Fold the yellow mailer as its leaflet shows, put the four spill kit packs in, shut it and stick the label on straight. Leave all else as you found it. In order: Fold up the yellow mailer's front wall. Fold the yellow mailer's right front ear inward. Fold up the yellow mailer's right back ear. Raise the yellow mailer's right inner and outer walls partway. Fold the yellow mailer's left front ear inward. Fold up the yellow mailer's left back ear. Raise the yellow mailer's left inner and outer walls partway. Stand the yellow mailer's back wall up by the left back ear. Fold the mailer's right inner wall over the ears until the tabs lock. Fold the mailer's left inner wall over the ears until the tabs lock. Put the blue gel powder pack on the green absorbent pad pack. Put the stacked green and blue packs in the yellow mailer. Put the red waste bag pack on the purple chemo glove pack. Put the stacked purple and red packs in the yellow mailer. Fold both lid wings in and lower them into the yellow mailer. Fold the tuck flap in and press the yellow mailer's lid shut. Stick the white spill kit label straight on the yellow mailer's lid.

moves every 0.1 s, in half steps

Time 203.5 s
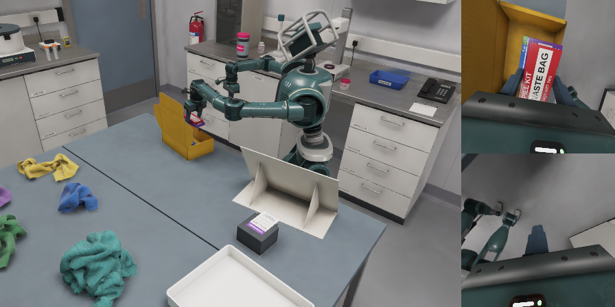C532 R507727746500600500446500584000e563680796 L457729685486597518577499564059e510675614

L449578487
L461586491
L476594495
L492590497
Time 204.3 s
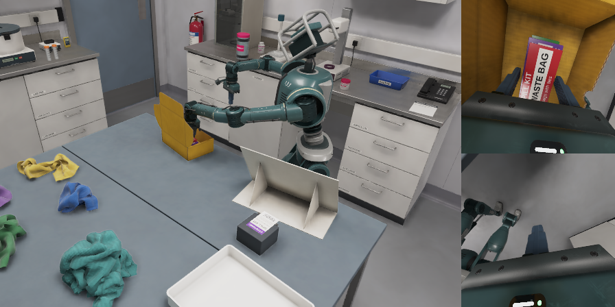C532 R507727746500600500446500584000e563680796 L450756683485597517577500564069e512688623

hold
hold
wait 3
L500458500
L502420498500502500497
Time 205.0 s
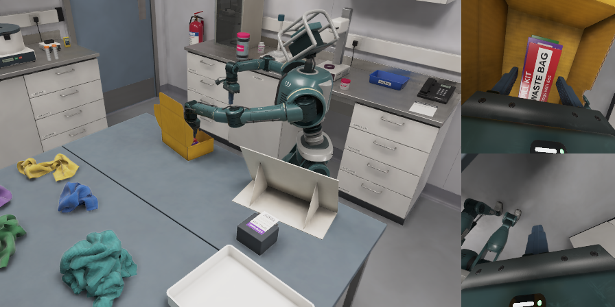C532 R507727746500600500446500584000e563680796 L450755683486598517577500564078e512687622

L514412486500512500500
L532430472500524498497
L546450458500530498500
L555468449500534500497e502484407
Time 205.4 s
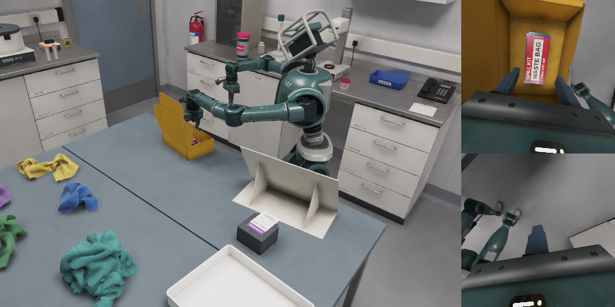C532 R507727746500600500446500584000e563680796 L456737677488598519586500552072e510680608

L558478443500534500500e508486408
L558482441498534500497
L555486439498534498500
L550488432498534498497
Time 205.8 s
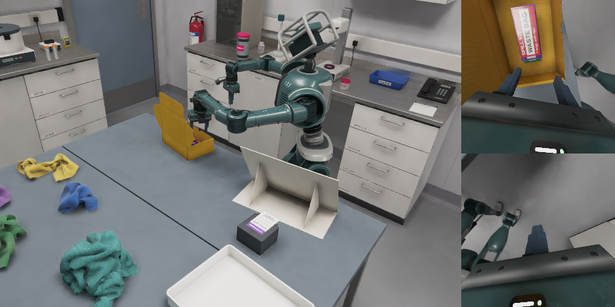C532 R507727746500600500446500584000e563680796 L467733666492598520595501531066e513678590

L544492427500534498500
L542494425500534498497
L541494425498534500500
L535492432498532500500
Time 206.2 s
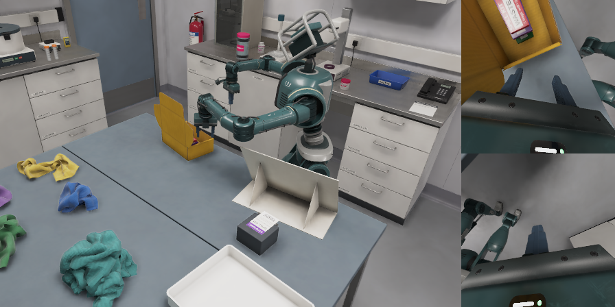C532 R507727746500600500446500584000e563680796 L477731650499598522600500506060e520678573

L520494456498520500500
L506500485500506498500
hold
hold
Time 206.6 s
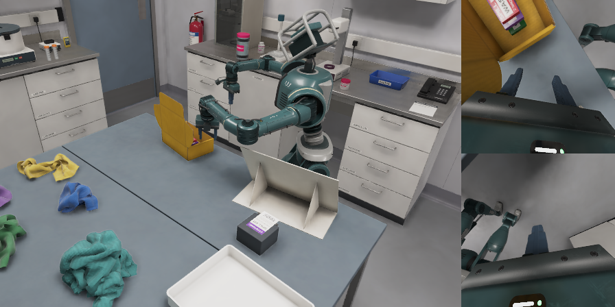C532 R507727746500600500446500584000e563680796 L481730643502598521600500494060e523678569

hold
B500499502
B500495506
B501491510
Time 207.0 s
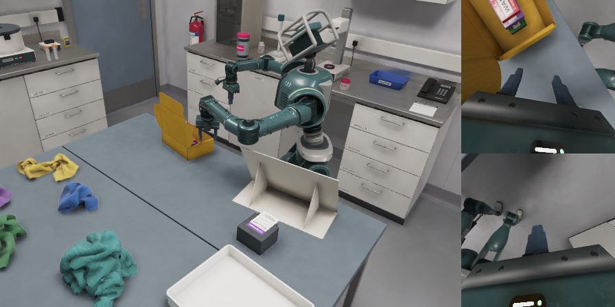C532 R506727746500600500445500584000e562680797 L481730643501598521600500496060e523678569

B502488513
B503485516
L500500500 B503482520
B503479524
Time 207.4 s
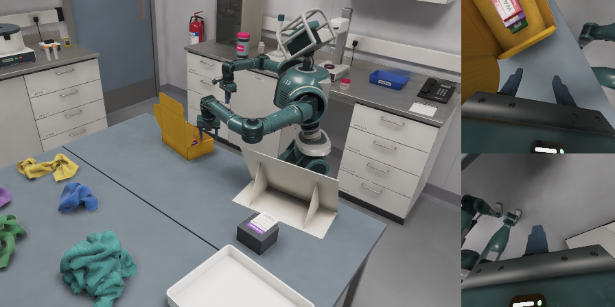C532 R501727748500600500441500580000e555680801 L482730643500598521600500501060e527678572

B504476528
B504474530
B505471533
B505469535
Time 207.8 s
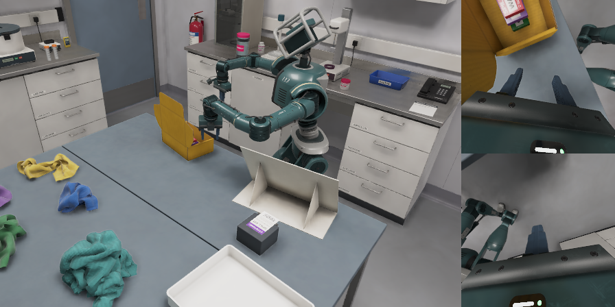C532 R493727750500600500433500574000e542680808 L483730644498598521599500511060e535678577

B506467538
B506465539
B506464541
B506463542
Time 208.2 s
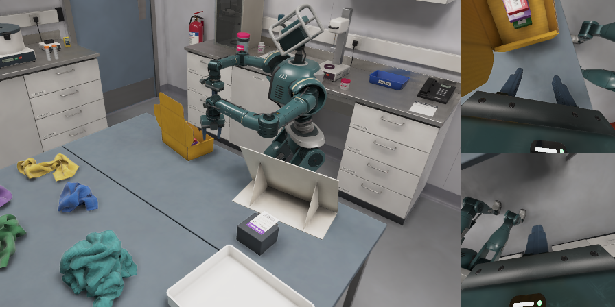C532 R481727751500600500425500566000e523680814 L485730645496598521597500523060e545678585

B507462543
B507462544
B507462544
B507462544
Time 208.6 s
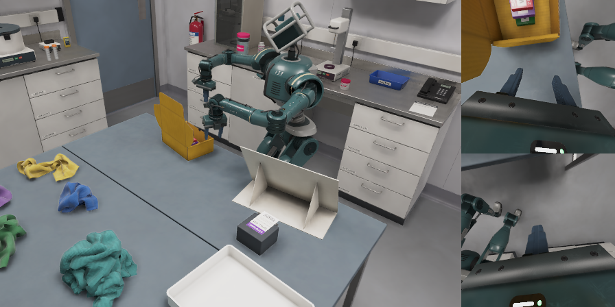C532 R470727751500600500417500556000e502680819 L486730646493598520594500534060e554678594

B507462543
B507463542
B506464541
B506465539
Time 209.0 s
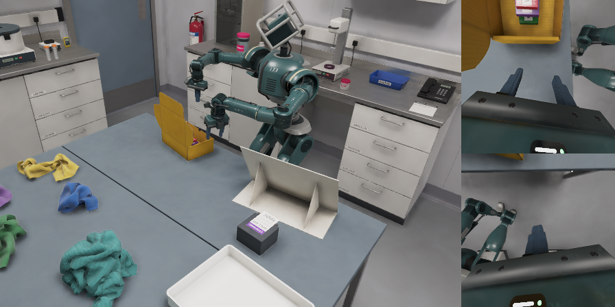C532 R458727750500600500411500545000e481680821 L488730647491598519589500546060e561678605

B506467538
B505469536
B505471533
B504473530
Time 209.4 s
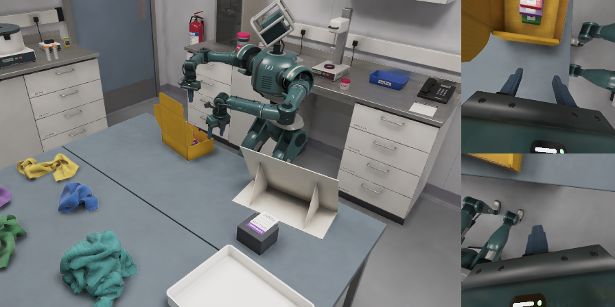C532 R448727747500600500406500535000e463680821 L489730649488598518583500555060e567678615

B504475528
B503478525
B503482521
B502485517
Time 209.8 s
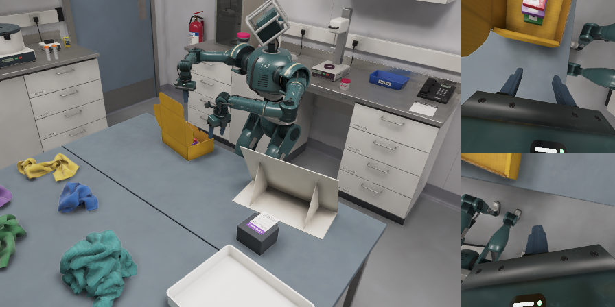C532 R441727745500600500404500527000e450680820 L490730650487598517578500562060e570678622

B502488514
B501491510
B501494506
hold
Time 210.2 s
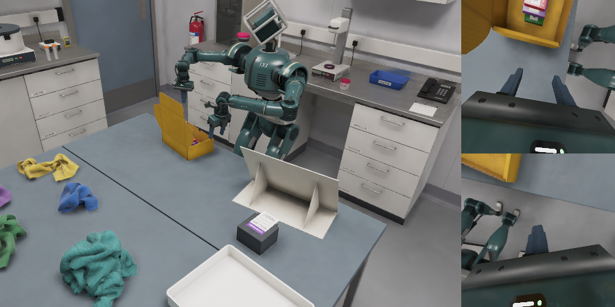C532 R439727744500600500403500525000e445680819 L490730651487598517577500564060e571678625

hold
hold
hold
hold
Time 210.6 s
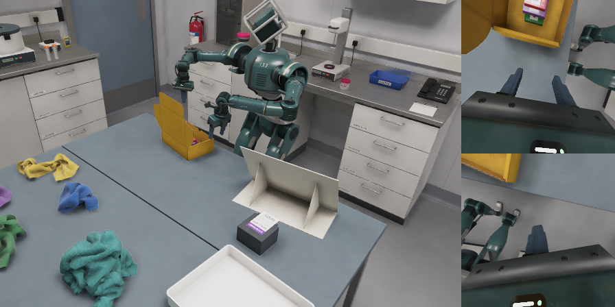C532 R439727744500600500403500525000e445680819 L490730650487598517577500564060e571678625

R480496483496486501500 L500464482494500503500
R462494467489470505500 L497432463487498508500
R455492460487466506500 L474434450485498510500
R455492462487466506500 L449456445485500508500
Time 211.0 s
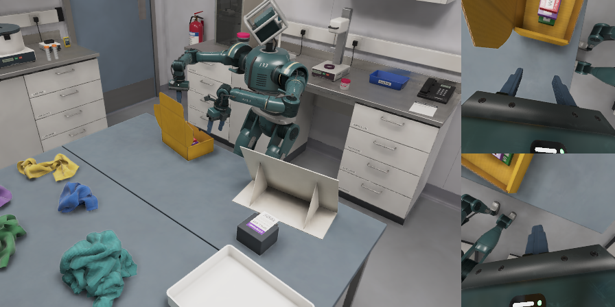C532 R431726737497600493400498505000e444680816 L486718642481598508576510564060e571673625

R455492462487466504500 L431472444485500508500
R455492460487466504540 L427480446487498508500
R455490460487466506540 L425484445489498507500e441484520
R455490460487466506540 L428486448491500505500e442484524
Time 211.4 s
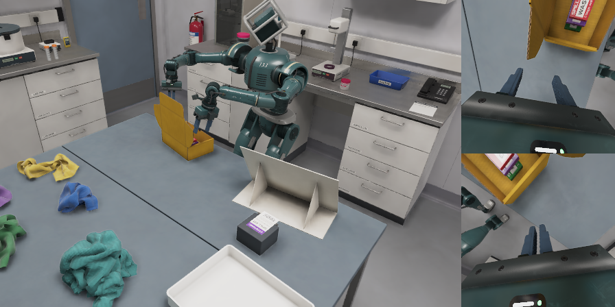C532 R422724730497599485402494482007e442681811 L472714632477597500575518564060e560670628

R457490460485464506540 L456492468e463492517
R459490460487464506540 L485498490e487496506
R459490460487466506535
R457490458487466506500
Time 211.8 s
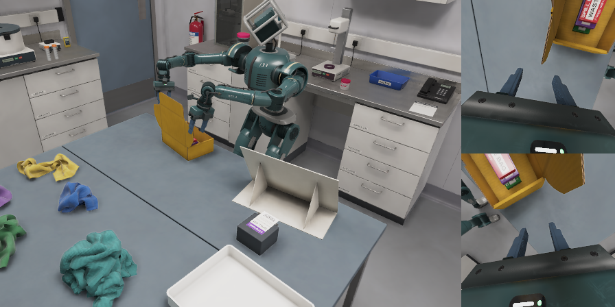C532 R412722720499596473412487455048e441681805 L466713627476597498575520563060e555669631

R457490458487466506500
R458488456487468504500
R448486449491476505500e492490438
R443486444495486503500e496482427
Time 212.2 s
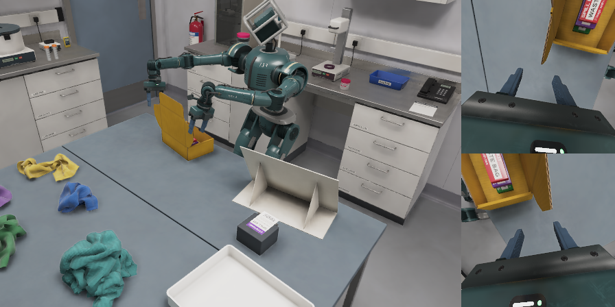C532 R401719709503594466423480439060e439681794 L466713628476597497575520563060e555669631

R463492463498494502500
R487498488
hold
hold
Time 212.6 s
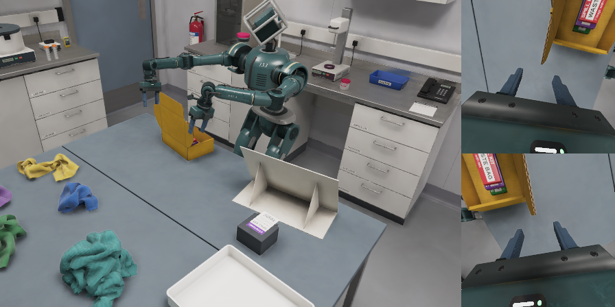C532 R398719706503594465424480438060e439679786 L466713628476597497575520563060e555669631

R510506489500500502496 L488506511500500500496
R519510476 L479510521
R524512473500500500496 L476512527500500502496
R524512473500500500496 L478510527500500502496
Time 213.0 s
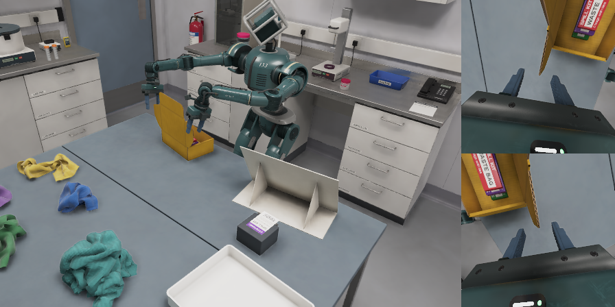C532 R402721701502594465424479438052e439680785 L462715632475597497575521563052e552670632

R524512473500500500496 L478510529500500500496
R521512477500498500496 L480510528500500500496
R521508493500500500496 L499508524500500500496
R521504509500500500496 L517504523500500500496
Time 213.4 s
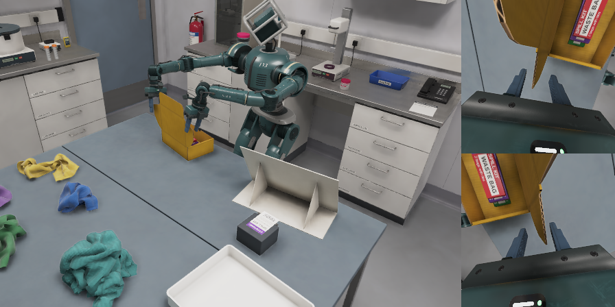C532 R407723698502594466425479438044e439682784 L460717638475597497575521563044e549671634

R522502519500500500496 L527502522500500500496
R522502517500500500496 L525502522500500500496
R513502510500500500496 L515502512500500500496
R504500503500500500496 L505502505500500500496
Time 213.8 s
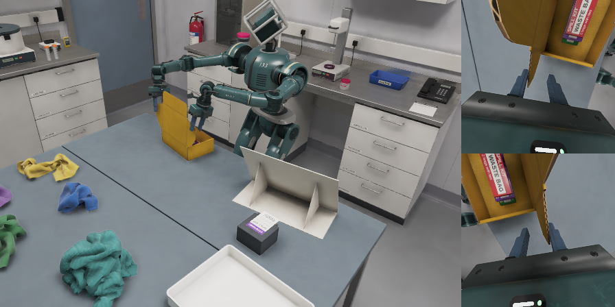C532 R411723701502594465425479438036e439683789 L465717641475597497575522563036e553671632

R500500500500500500496 L500502500500500500496
R500500500500500500496 L500500500500500500496
R500500500500500500496 L500500500500500500496
R500500500500500500496 L500500500500500500496
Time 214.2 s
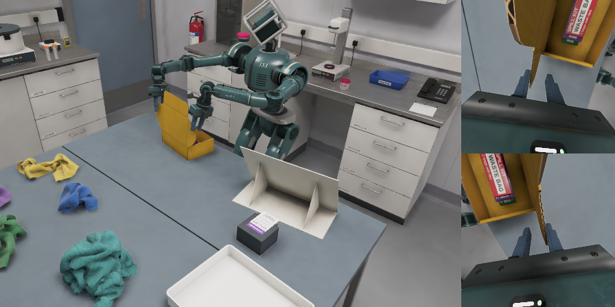C532 R411723701502594465425479438028e439683789 L465717641475597497575522563028e553671632

R500500500500500500496 L500500500500500500496
R500500500500500500496 L500500500500500500496
R500500500500500500496 L500500500500500500496
R500500500500500500496 L500500500500500500496
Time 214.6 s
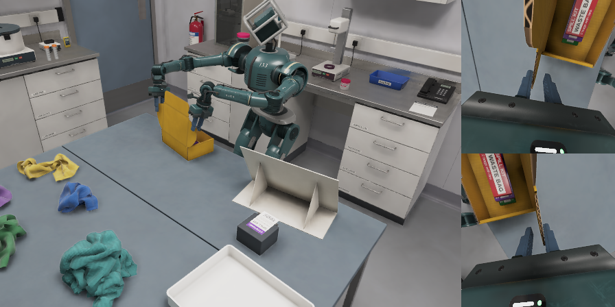C532 R411723701502594465425479438020e439683789 L465717641475597497575522563020e553672632

R500500500500500500496 L500500500500500500496
R500500500500500500496 L500500500500500500496
R500500500500500500496 L500500500500500500496
R500500500500500500496 L500500500500500500496
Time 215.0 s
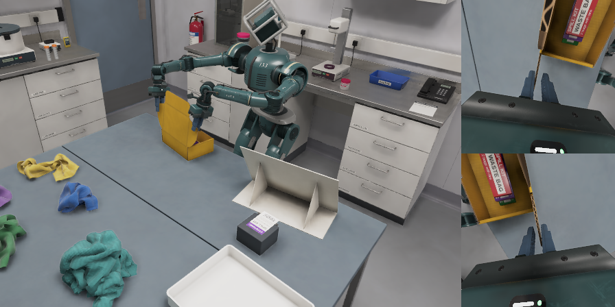C532 R411723701502594465425479438012e439683789 L464717641475597497575522563012e553672632

R500500500500500500496 L500500500500500500496
R502500500500500500497 L500500500500500500497
L500500500500500500497
R500500502
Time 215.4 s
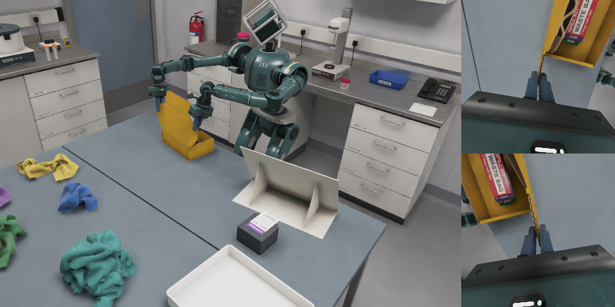C532 R411723701502594465425479438009e439683789 L464717641475597497574522563006e553672632

L500500500500500500497
hold
R500500500500500500503 L500498500500500500500
R500500500500502500503 L502500500500498500500
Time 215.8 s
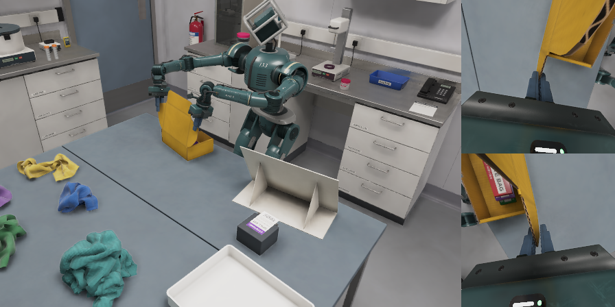C532 R411723701502594465425479438012e439683789 L465717641475597498575521563002e553672632

R506502503496514497500 L505500505502486502500
R511504508493528495496 L509502507505472505505
R515504510493534493500 L511504512505466505500e517500492
R515504508493536493500 L508504513505464507500e513498494
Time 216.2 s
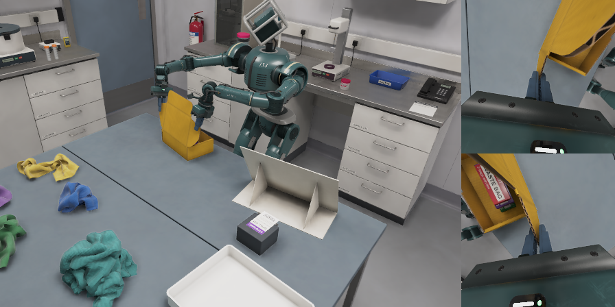C532 R413724703498592461413479456006e440684794 L466718643473596495559521578002e555672631

R515504506493536493500 L509504511507464505500e509498495
R516504504491534495500e504502529 L508504513507464505500e506504497
R518504504491534495500 L506502513505464505500
R518504504493536495500 L506502515507464505500
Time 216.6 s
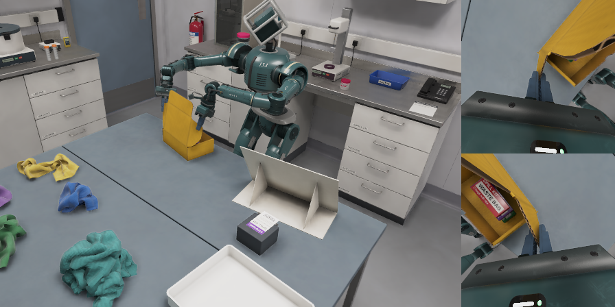C532 R416724704491590457403481482006e441685800 L468719646471595492536519592002e556672630

R518504502493536495500 L504504517507464505500
R518506500491536495500 L504504517507464505500
R518504498491536495500 L502504518507464505500
R516504498493536495500 L502502518507464505500
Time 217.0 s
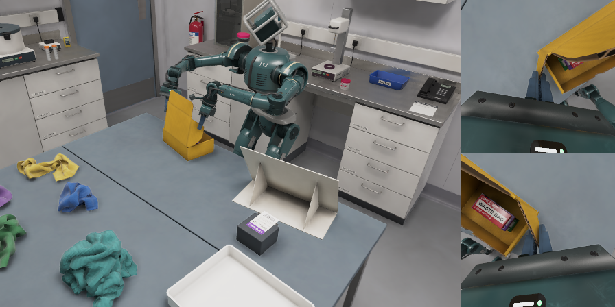C532 R420725704482587455402485510006e441687803 L469719649470595488508515598002e556674630

R517504496493534495500 L500502518508464503500
R517504496491534495500 L498502518507466505500
R517504494490536497500 L498504518505466505500e487498506
R515504494492536497500 L495502520505466505500
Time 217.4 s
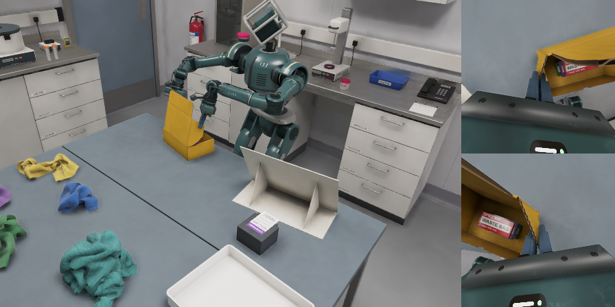C532 R424726703472585455407489536006e442689803 L469720653470594484481511598002e554674631

R515504492493536495500 L495502520507466505500
R515504490493536495500 L493504519507466505500
R514504488492536497500 L491504519507466505500
R512504487492536497500 L489502519507468505500
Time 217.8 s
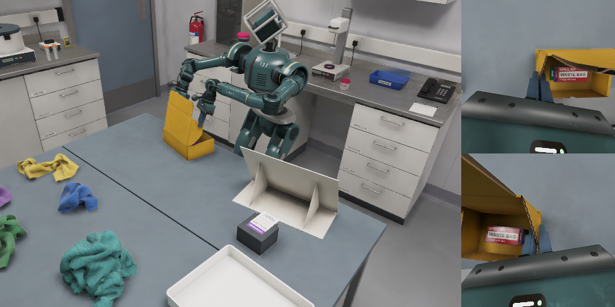C532 R427726701463583459420495560006e442691799 L468720656472594480455505589002e551675633

R512504487492536497500 L489504519507468505500
R512504487492536497500e498510467 L490504517508466503500
R510502487492536497500e499508466 L490504517507466505500e478500513
R510502487492534499500 L490504515505470505500
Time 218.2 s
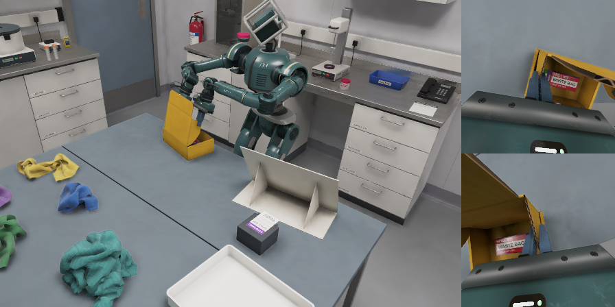C532 R429726699455582465440501580006e442694793 L466720659473594477433499574002e547676635

R511506493486520510500 L498508516501482508500
R512512502483506520500 L506514515492496513500
R509516507480500526500 L510520515488502515500
R509516505480498526500 L510520515488502515500
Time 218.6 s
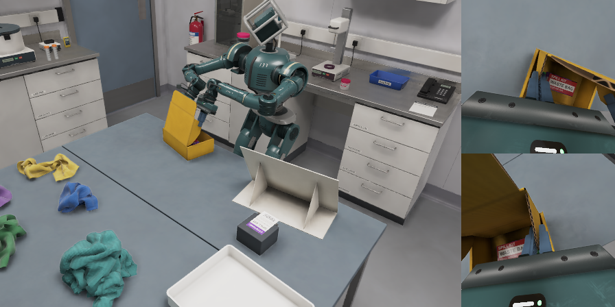C532 R431729700441569458445503583006e444698794 L467722661465588469429497570002e548677635

R509518505480498526500 L510522515488502515500
R509518505480498526500 L510524514488504515500
R507518505480500528500 L510524514488504513500
R507516505480500528500 L510526514488502513500
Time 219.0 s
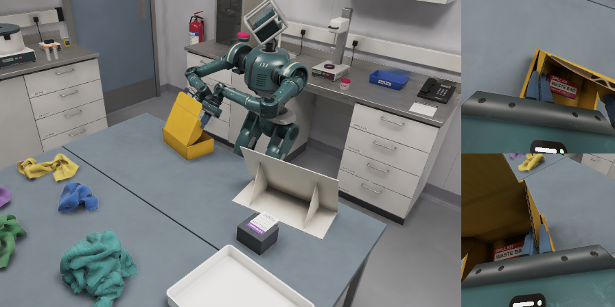C532 R433732701429549450444505583006e447704800 L470726663455579460429495570002e550681634

R507518505480498526500e516522518 L508526513488502513500
R505518505480498526500e516522516 L509526511488504513500
R503520505480500528500e519528511 L507528511488504513500
R506520503480500526500 L507528509488502513500
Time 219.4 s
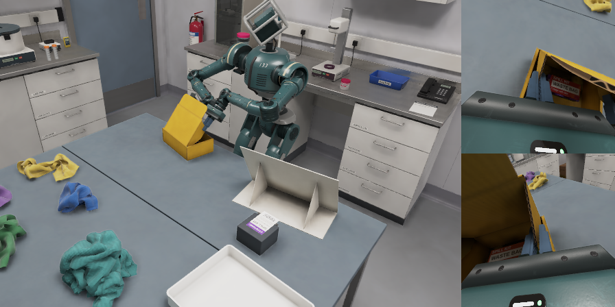C532 R435736702421526444443506582006e451710803 L472730665445569453430493571002e551685634

R506518503480500526500 L505528509486502510500
R504518503481500524500 L505528509488502511500e495514507
R502512500488498516500 L503520506493502505500e495508505
hold
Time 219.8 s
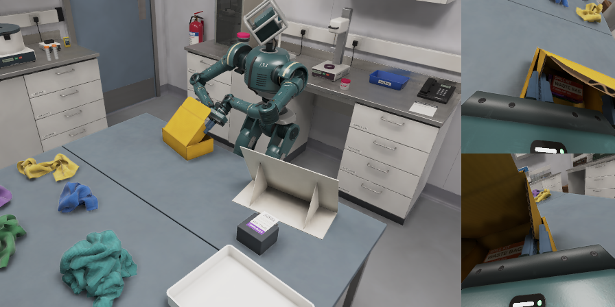C532 R436739703419508442442507581006e455715804 L473734666439560448431492572002e551688635

hold
R500500500502500498497
hold
R500500498500500500500
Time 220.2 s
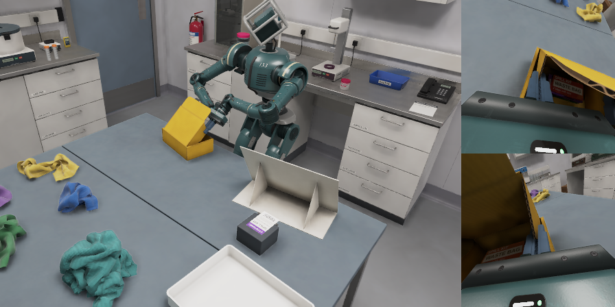C532 R435739703419509443443507582002e455715804 L473734666440561448431492571002e551688635

L498506502
hold
hold
L498506502499502496514
hold
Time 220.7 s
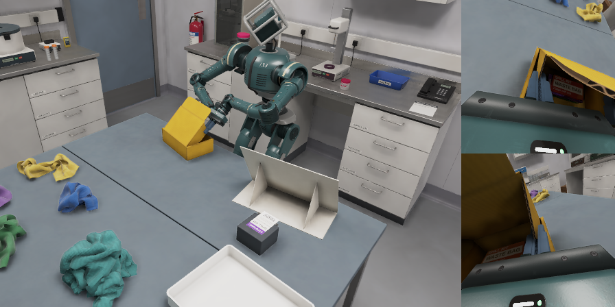C532 R435739703418509443443508582002e455716803 L473734667440561448431493572007e551688635

R503498496
hold
L515494510500504498514
L541478528500508500500
